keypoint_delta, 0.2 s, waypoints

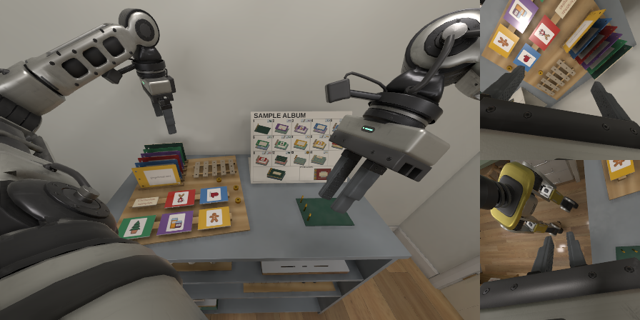R 147 198 164, -39 88 -26, -11 24 97, 22. L -221 191 446, -6 100 8, -59 -10 80, 110. Base. Camera 503, 0 60 80, 100 0 0

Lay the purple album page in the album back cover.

R510511504474482492487493489 L476501497505499506491501497 B500500500
